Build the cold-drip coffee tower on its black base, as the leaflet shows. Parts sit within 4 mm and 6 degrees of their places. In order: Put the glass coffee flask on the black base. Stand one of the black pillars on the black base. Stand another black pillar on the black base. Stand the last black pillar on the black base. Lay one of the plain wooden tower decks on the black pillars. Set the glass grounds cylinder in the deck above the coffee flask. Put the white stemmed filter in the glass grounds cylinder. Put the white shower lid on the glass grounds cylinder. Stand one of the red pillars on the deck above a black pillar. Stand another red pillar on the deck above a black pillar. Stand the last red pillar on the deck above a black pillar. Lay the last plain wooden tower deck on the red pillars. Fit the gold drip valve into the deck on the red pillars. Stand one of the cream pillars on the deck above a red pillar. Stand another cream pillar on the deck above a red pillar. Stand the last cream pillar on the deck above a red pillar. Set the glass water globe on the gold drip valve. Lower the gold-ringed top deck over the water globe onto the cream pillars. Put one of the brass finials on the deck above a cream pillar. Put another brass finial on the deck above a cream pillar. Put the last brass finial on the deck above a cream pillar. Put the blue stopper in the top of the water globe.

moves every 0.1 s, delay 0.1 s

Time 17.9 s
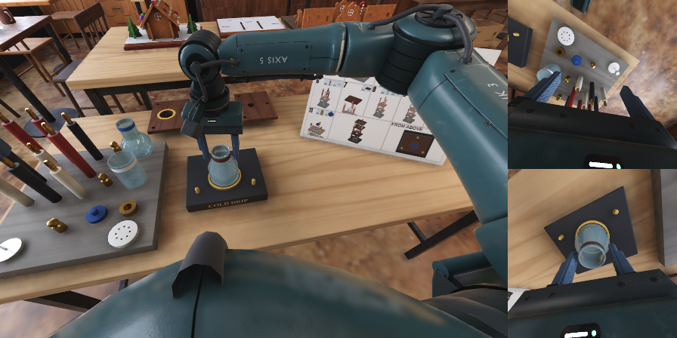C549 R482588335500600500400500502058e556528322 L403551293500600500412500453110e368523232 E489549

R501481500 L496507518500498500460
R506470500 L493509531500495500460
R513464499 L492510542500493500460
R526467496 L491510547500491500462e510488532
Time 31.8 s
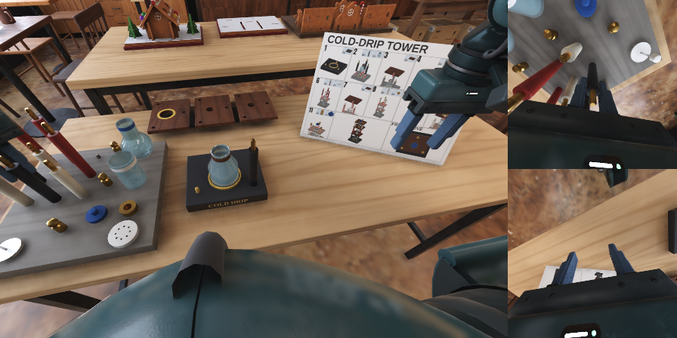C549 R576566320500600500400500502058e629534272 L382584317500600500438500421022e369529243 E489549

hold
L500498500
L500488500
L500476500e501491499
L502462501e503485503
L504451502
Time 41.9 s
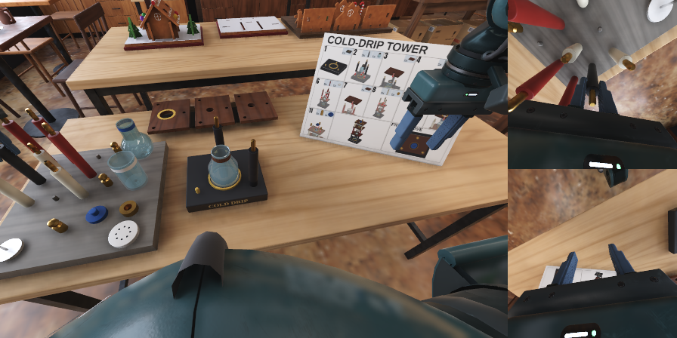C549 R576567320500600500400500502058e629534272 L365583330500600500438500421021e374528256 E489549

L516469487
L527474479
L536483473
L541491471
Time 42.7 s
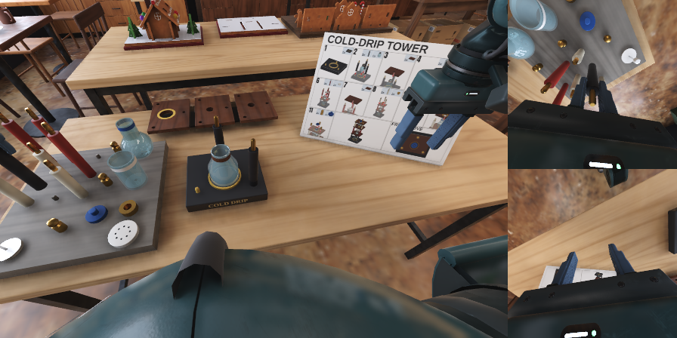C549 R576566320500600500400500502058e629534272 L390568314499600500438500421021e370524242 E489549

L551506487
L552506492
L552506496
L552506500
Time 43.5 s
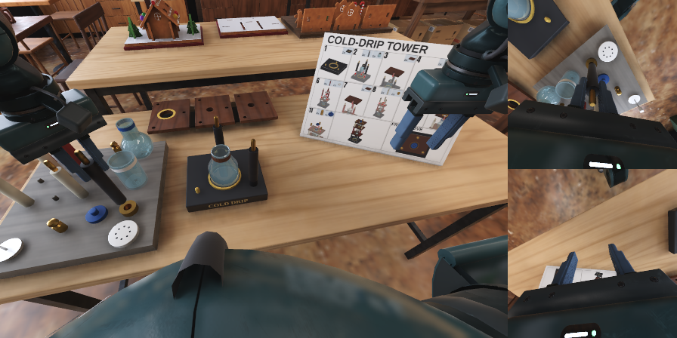C549 R576567320500600500400500502058e629534272 L433573309499600500438499421021e378517259 E489549

L547505520
L546503523e534493536
L543502524e535493532
L534499521
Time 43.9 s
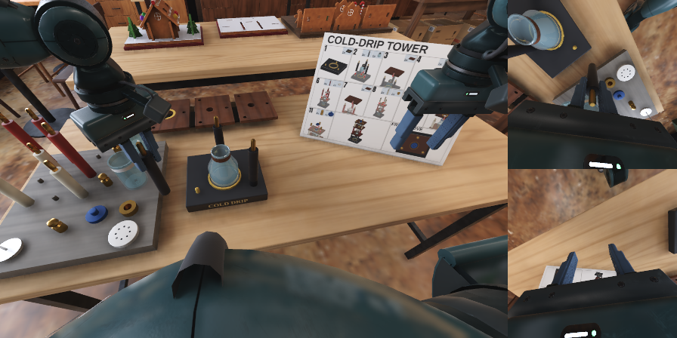C549 R576567320500600500400500502058e629534272 L454575317500600499438499421021e392515276 E489549

L524498515
L511498508
L503499503
hold
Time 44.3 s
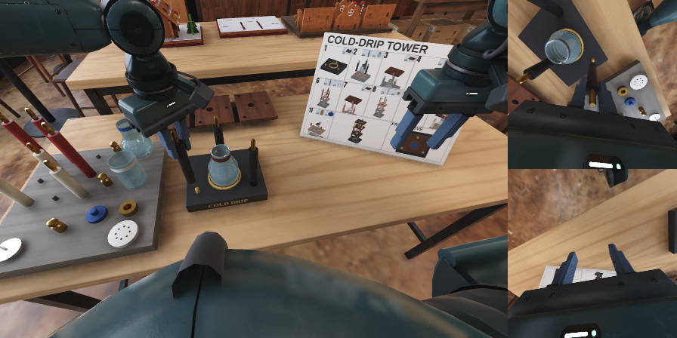C549 R576567320500600500400500502058e629534272 L465574324500600500438499421021e401513284 E489549

hold
hold
L504504496
L508507493
L506510495
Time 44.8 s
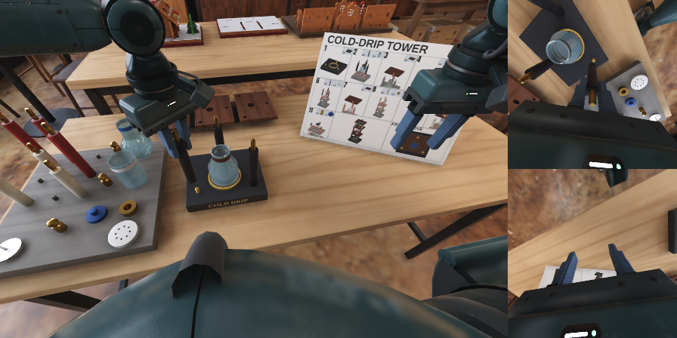C549 R576567320500600500400500502058e629534272 L465575324500600500438500421021e402514284 E489549

L502511498
L500513500
L500513500
L500512500
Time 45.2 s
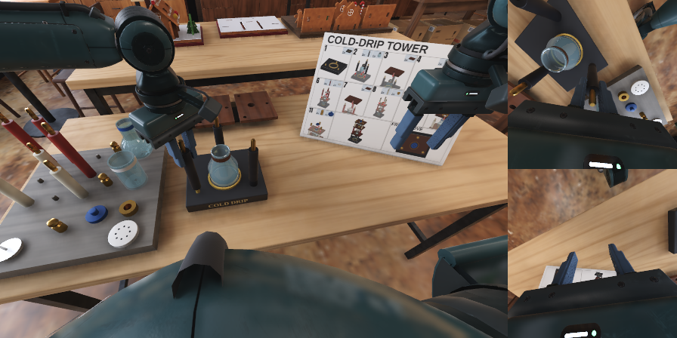C549 R576567320500600500400500502058e629534272 L467580322500600500438500421021e402515285 E489549

L500511500
L500507500
hold
L500501500
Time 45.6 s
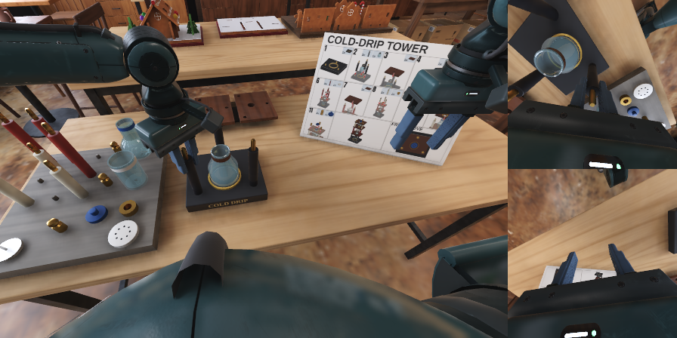C549 R576567320500600500400500502058e629534272 L467584322500600500438500421021e402518286 E489549

hold
L500501500500500500515
hold
hold
hold
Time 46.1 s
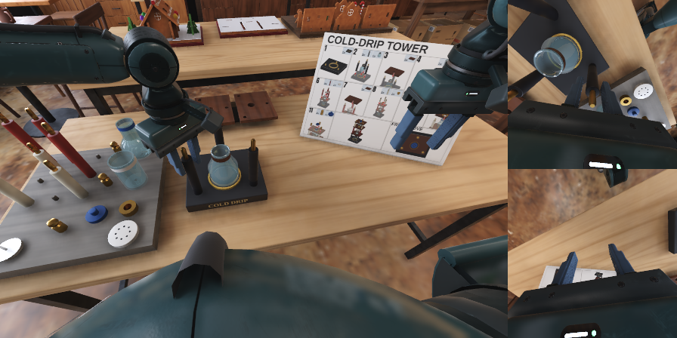C549 R576567320500600500400500502058e629534272 L467584322500600500438500421036e402518286 E489549

R499501501500501500532 L500498500
R493505507500504500500 L500491500
R485510515500508500500 L500482500
R479514522500513500500 L500475500
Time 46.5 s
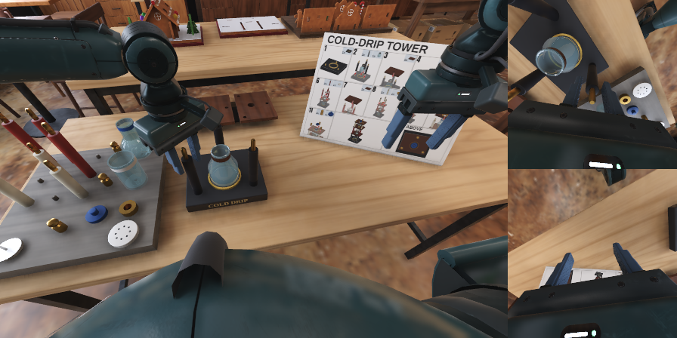C549 R574568322500600500400500506078e628534273 L467582322500600500438500421036e402517286 E489549

R476516526500517500500 L499470501e500484494
R477515525501519500500 L496466499e499483492
R479513522501519500500 L491465495500501500500e494485488
R481512520501519500500 L477473488500502500500e481491480
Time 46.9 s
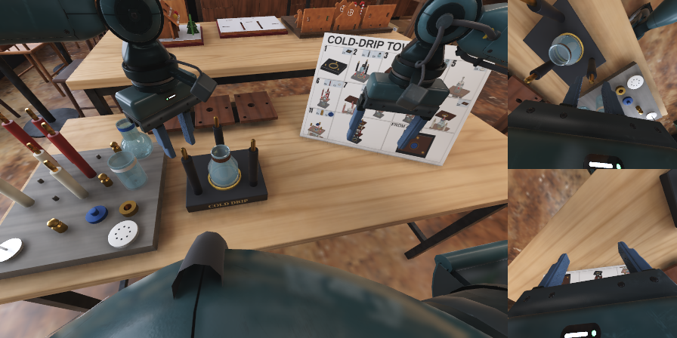C549 R564574332500600500405500531090e623532285 L466568322500600500438500422036e402511283 E489549

R482511519500519500500 L464482481500504500500
R482511519500519500500 L455492476500506500500
R483511518501519500500 L452498475500508500500
R483511518501519500500 L451503475499508500500
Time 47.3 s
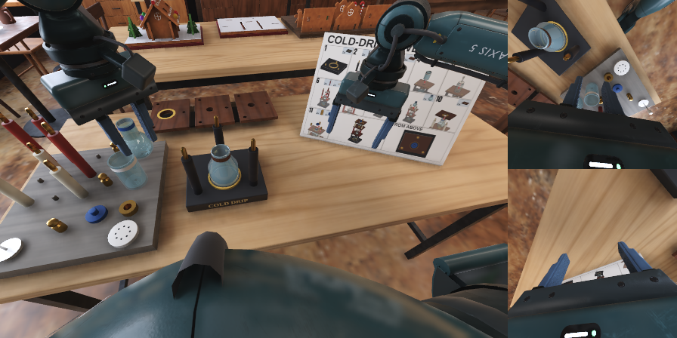C549 R556579341500600500417500556090e616532294 L450562313500600501433501426036e390510273 E489549

R484510518500519500500 L452504475499509500500e468514458
R483510518500519500500 L452506474499510501500
R483510518501519500500 L452506474500510501500
R483510518501519500500e481498516 L451506475500509501500
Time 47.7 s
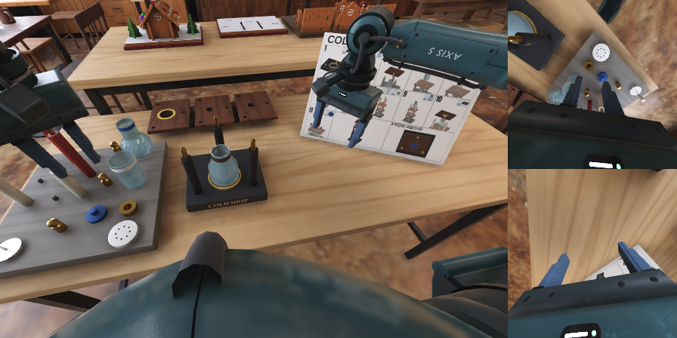C549 R549584349500600500437500577090e609533302 L429564303500600500423500436036e376517254 E489549

R482510519501519500500 L452506475499508500500
R481511520500519500500 L452505475499507500500
R480513521500519500500 L454504476499507501500
R478514524501519500500 L462503481500505501500
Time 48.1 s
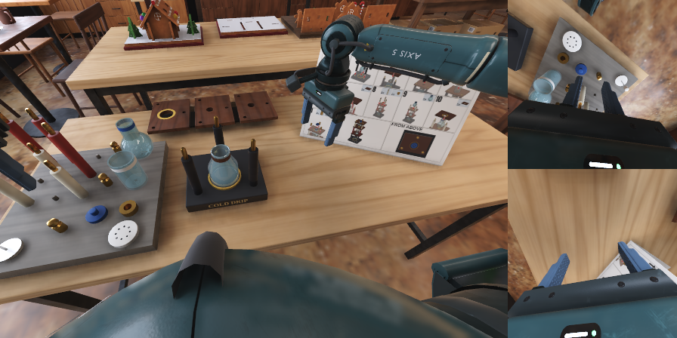C549 R541588357500600499461501592090e601533309 L408566292501600500416501446036e368527234 E489549

R477514526501519500500 L473502486
R478513524500515500500 L485500492
R481510520501511500500 L495500498
R489506512
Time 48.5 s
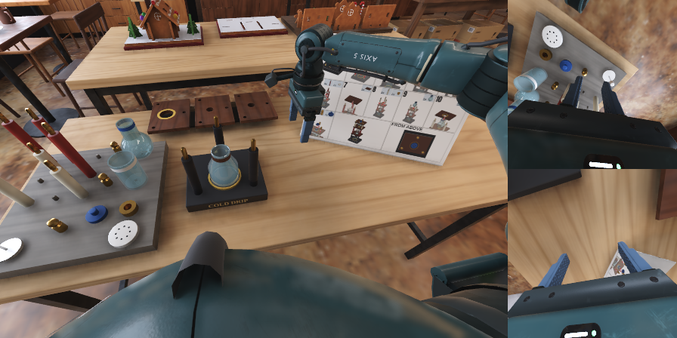C549 R532594367500600499485501599090e588535316 L398567287500600500414501449036e366533222 E489549

hold
R500499500500500500500 L501500500500501500500
R500499500
L500500500
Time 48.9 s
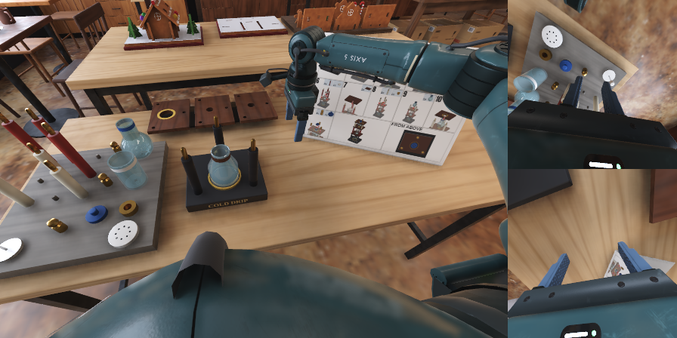C549 R530595369500600500488500599090e584536317 L399567287500600500414500449036e366533222 E489549

R500500500 B500500501
B502497508
B506492523
B511486539
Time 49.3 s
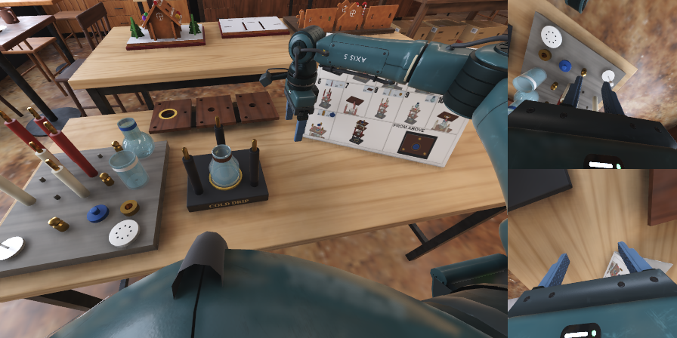C549 R530595369500600500488500599090e585536317 L399567287500600500414500449036e366533223 E489549

B516481553
B519478563
B520476569
B520476570
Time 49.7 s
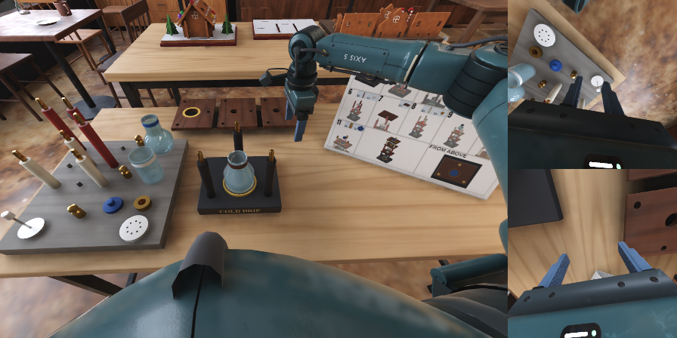C549 R530595369500600500488500599090e586536314 L399567287500600500414500449036e365533225 E489549

B519477567
B518479561
B514483550
B510488535
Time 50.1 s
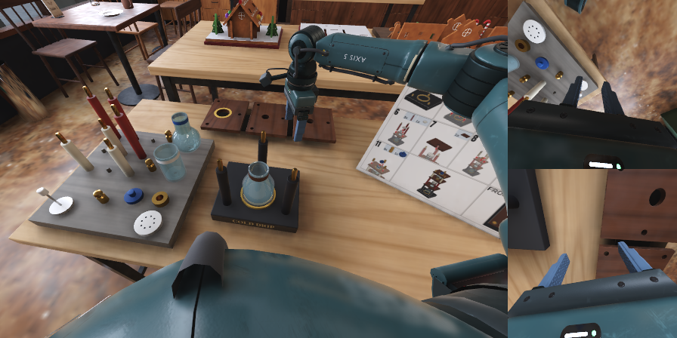C549 R530595369500600500488500599090e585536315 L399567287500600500414500449036e365533224 E489549

B505493519
hold
hold
hold
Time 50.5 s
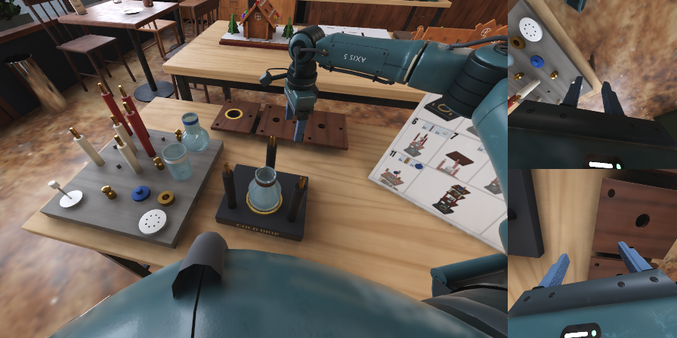C549 R530595369500600500488500599090e584536318 L399567287500600500414500449036e366533222 E489549

hold
hold
R495505505500503500500
R490509511500507500500
R487509515500511500500
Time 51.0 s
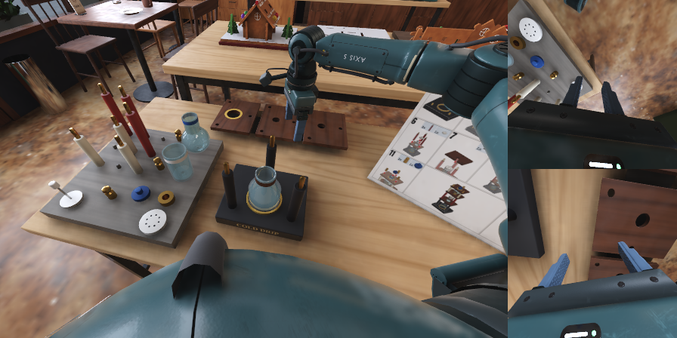C549 R529595370500600500490500599090e583536318 L399567287500600500414500449036e366533222 E489549

R486507516500514500500
R485506517500516500500
R485506517501516500500
R486507516501513500500
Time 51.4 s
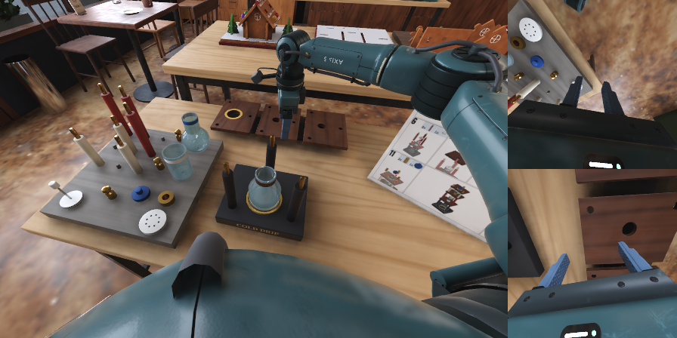C549 R523599377500600499509501600090e573539321 L399567287500600500414500449036e366533222 E489549

R488509513501509500500
R493506508500505500500
R498502503
hold
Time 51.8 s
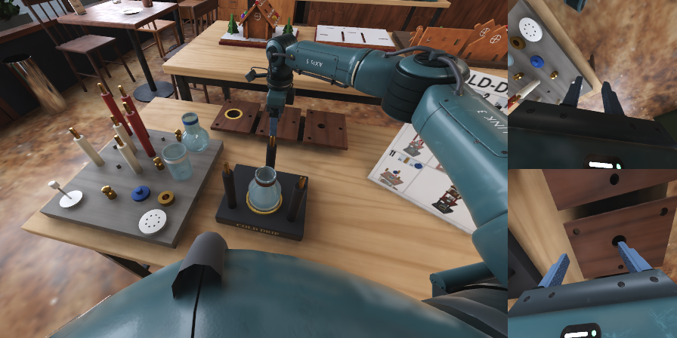C549 R519602382500600500524500597090e564541322 L399567287500600500414500449036e366533222 E489549

hold
hold
R498504501
R497508501
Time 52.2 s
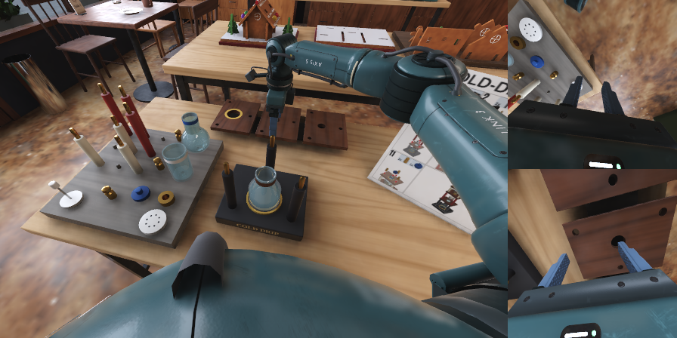C549 R519602382500600500524500597090e564541322 L399567287500600500414500449036e366533222 E489549

R498510500
R500510500500501500500
R500510500
R500510500
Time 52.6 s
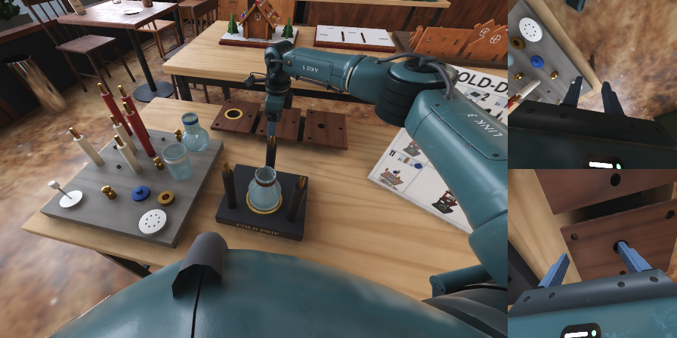C549 R518606382500600500525501597090e562543322 L399567287500600500414500449036e366533222 E489549

R500506500
hold
hold
R500500500500500500476
hold
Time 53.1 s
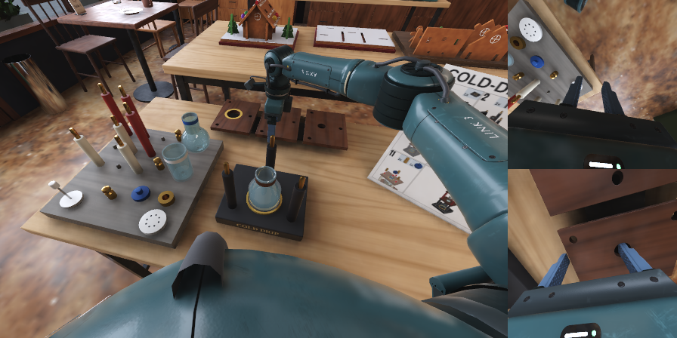C549 R518608382500600500525500597090e562544322 L399567287500600500414500449036e366533222 E489549

hold
hold
hold
hold
R500494500
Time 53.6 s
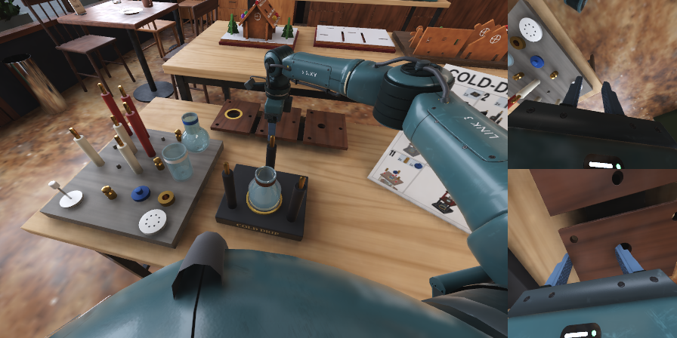C549 R518608382500600500525500597074e562544322 L399567287500600500414500449036e366533222 E489549

R501483499
R503469493501497500500
R507458484501492500500
R510456476500487499500
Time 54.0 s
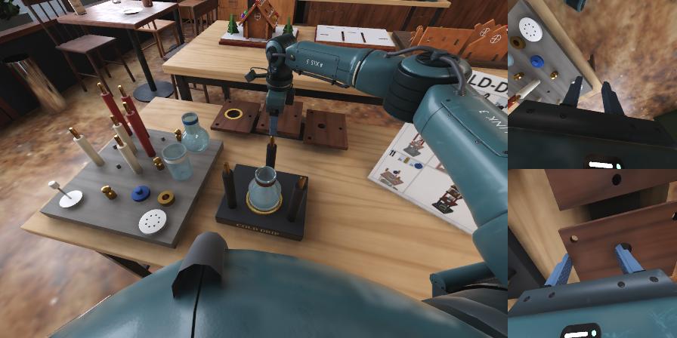C549 R519600380500600500521500598074e565541322 L399567287500600500414500449036e366533222 E489549

R511461472499484499500
R509469472499482500500
R508475474499481500500
R506479476500481500500
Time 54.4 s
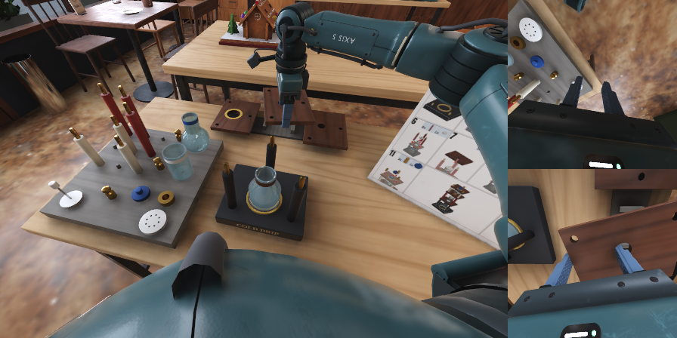C549 R523584369500600500497500600074e578532319 L399567287500600500414500449036e366533222 E489549

R505481477500481500500
R504483478499481500500
R504485479499481500500
R503486480500481500500
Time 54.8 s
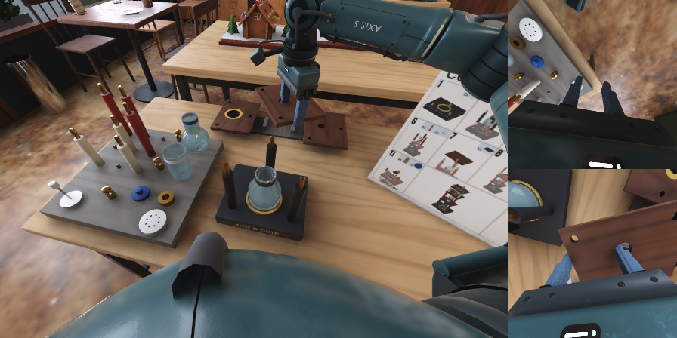C549 R525577359500600500469500595074e585529316 L399567287500600500414500449036e366533222 E489549

R503487480500482500500
R501487480500482500500
R501488480500481500500
R500489479500481500500e507492495
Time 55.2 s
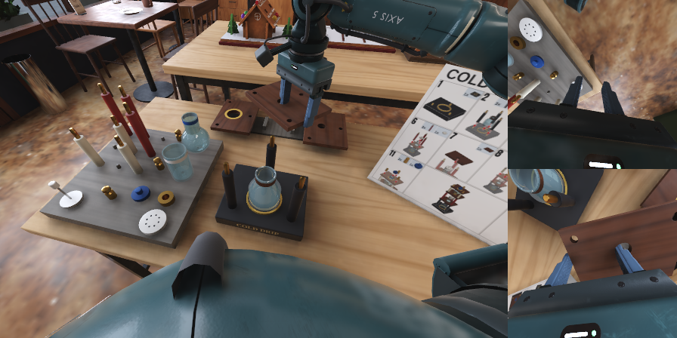C549 R526571350500600500444500583074e590527314 L399567287500600500414500449036e366533222 E489549

R500490479499482500500
R499490479500482500500
R499491479500481500500
R498491478500481500500
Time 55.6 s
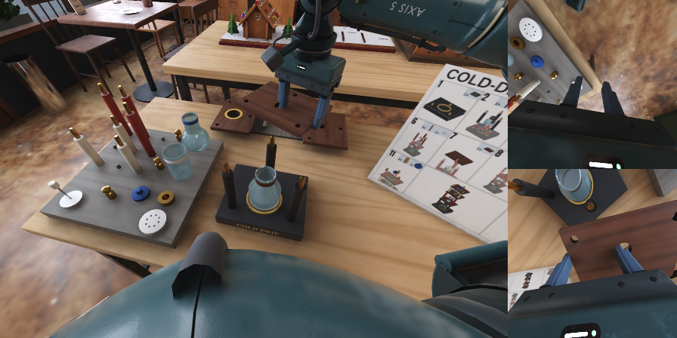C549 R526567341500600500423500564074e593525312 L399567287500600500414500449036e366533222 E489549

R497492476499482500500
R495493474499482501500
R494495472500481501500
R494497471500483500500
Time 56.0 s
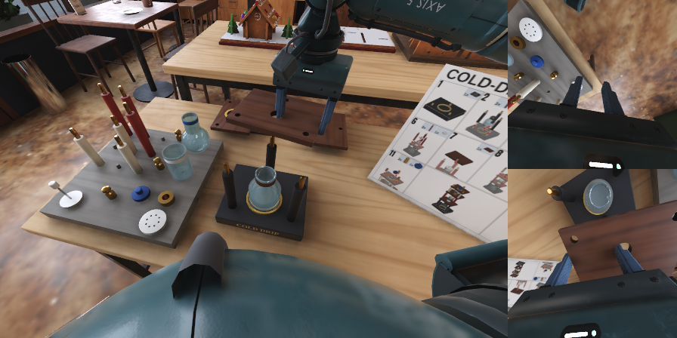C549 R524564331500600500409500541074e595524311 L399567287500600500414500449036e366533222 E489549

R493500472500486500500
R494501480500491500500
R497501490
hold
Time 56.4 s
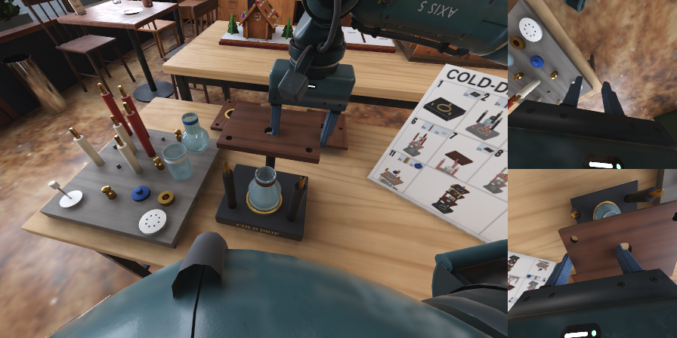C549 R521564321501600500403500524074e594524311 L399567287500600500414500449036e366533222 E489549

hold
hold
hold
R498500491500500501500
R496502482
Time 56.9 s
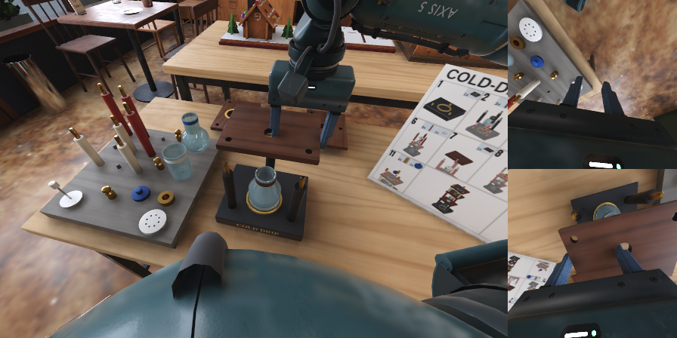C549 R521564320500600500403500524074e594524311 L399567287500600500414500449036e366533222 E489549

R495508483501501501500e500499500
R496513489e501501500
R499510495
hold
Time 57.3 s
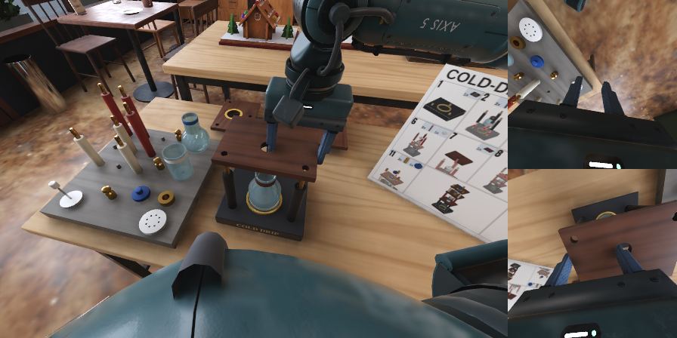C549 R520568314500600501403499525074e594524311 L399567287500600500414500449036e366533222 E489549

R500500500
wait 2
R500502500
R500504500
R500505500
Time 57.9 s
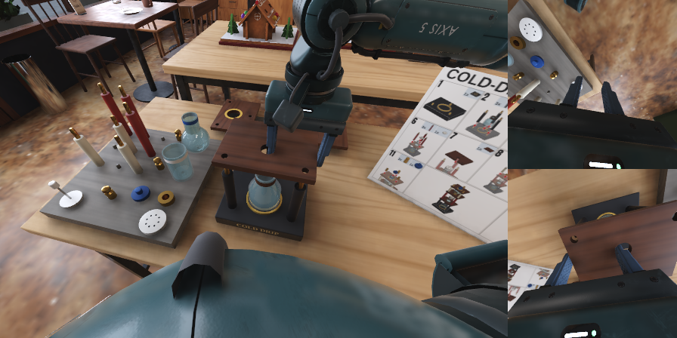C549 R520569314500600501403499525074e594524311 L399567287500600500414500449036e366533222 E489549

R500505500
R500505500
R500505500
R500505500
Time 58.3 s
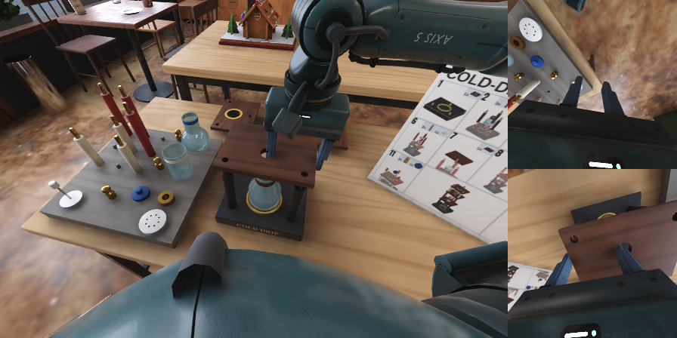C549 R520571314500600501403499525074e595526311 L399567287500600500414500449036e366533222 E489549

R500505500
R500505500
R500505500
R500506500
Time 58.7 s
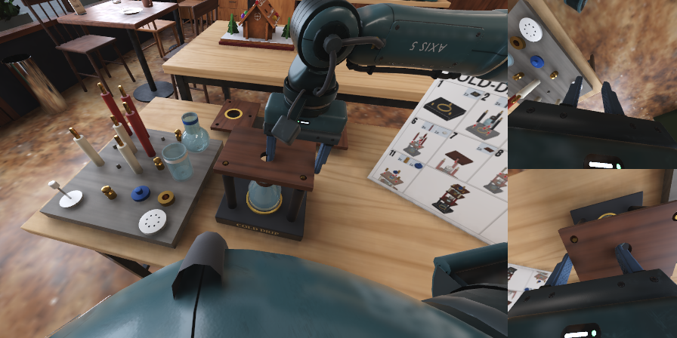C549 R520574314500600501403499525074e595527311 L399567287500600500414500449036e366533222 E489549

R500506500
R500505500
R500505500
R500504500
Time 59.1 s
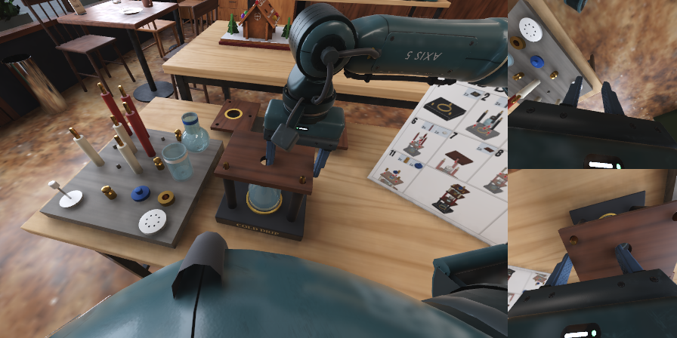C549 R520576314500600501403499525074e595528312 L399567287500600500414500449036e366533222 E489549

hold
R500499500
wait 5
R499500500500500500514
hold
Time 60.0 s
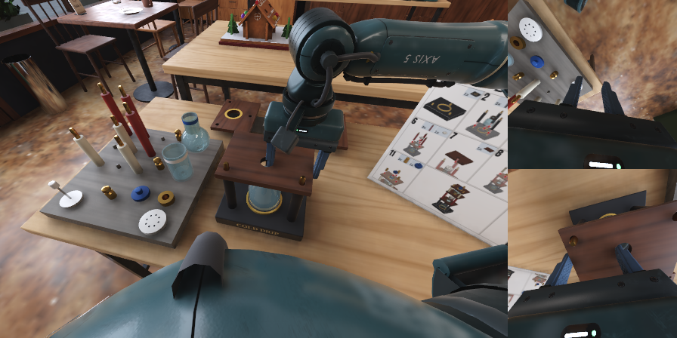C549 R520577314500600501403499525074e595529312 L399567287500600500414500449036e366533222 E489549

hold
hold
R500497500 L503501502500500500540
R500488500 L510503509
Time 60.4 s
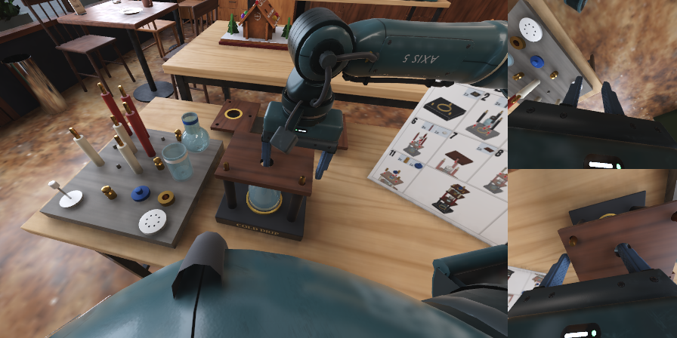C549 R519577314500600501403499525088e595529312 L399567287500600500414500449036e366533222 E489549

R503478500 L519505517
R508470501 L528508525
R519470503 L535510530
R535479504500499500500 L537510533
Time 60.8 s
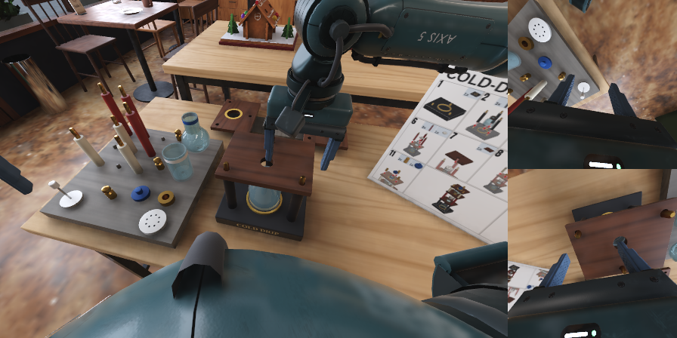C549 R521569314499600501403499525088e596525311 L406569293500600500414500449068e367530231 E489549

R548490505500498501500 L538510534e513485546
R554498506499497501500 L538511534
R555503506499497500500 L538511533
R555506506499497499500 L538511533
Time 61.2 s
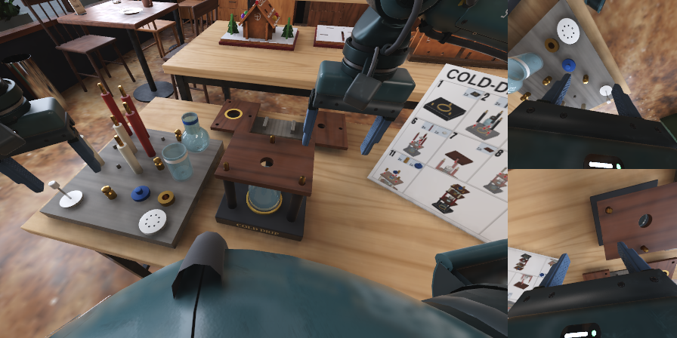C549 R539563316498600501402498522088e611527299 L422573308500600500414500449076e373524252 E489549

R554507506500497500500 L538510534
R554508506500497500500 L537510534
R550506506 L537511533e531499539
R540504504 L537510533e533498536
